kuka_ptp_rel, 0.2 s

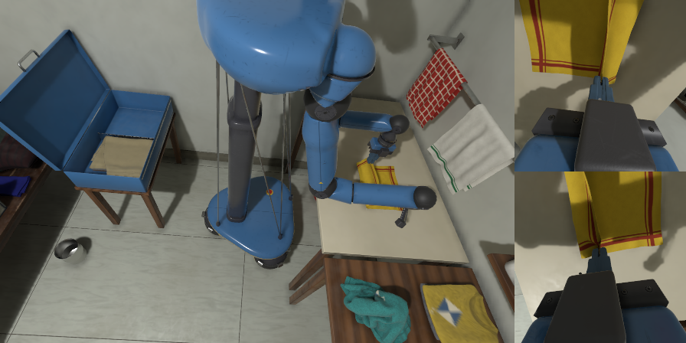R joints 11 10 99 27 -113 -92, 479 -201 342, -2 42 -90, 100 0 -2, 2. L joints -27 16 96 1 -112 -62, 470 11 350, -1 0 -100, -100 0 1, 2. Torso joints 666. Base. Camera -110 -730 1215, 6 58 -81, 99 4 10

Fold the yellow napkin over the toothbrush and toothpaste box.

R: PTP_REL {A1 -0.28, A2 1.10, A3 -2.44, A4 -0.36, A5 -0.10, A6 0.21}
R: GRIP(0.0)
L: PTP_REL {A1 0.49, A2 0.68, A3 -1.59, A4 0.65, A5 0.05, A6 -0.23}
